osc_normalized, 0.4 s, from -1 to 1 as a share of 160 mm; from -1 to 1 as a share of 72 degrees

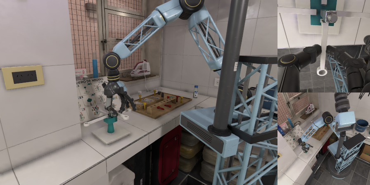R 289 550 166, 3 -10 -99, 40 -91 10, 4, tips 0 -15 175, 30 95 176, 0 12 178, -30 94 176. Base. Camera -502 727 503, 90 -34 -27, -35 -94 1

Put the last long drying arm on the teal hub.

[-0.003, 0.009, -0.055, 0.000, 0.000, -0.007, 1.00, 0.000, 0.000, 0.000, 0.000, 0.000, 0.000, 0.000, 0.000, 0.000, 0.000, 0.000, 0.000, 0.000, 0.000, 0.000]
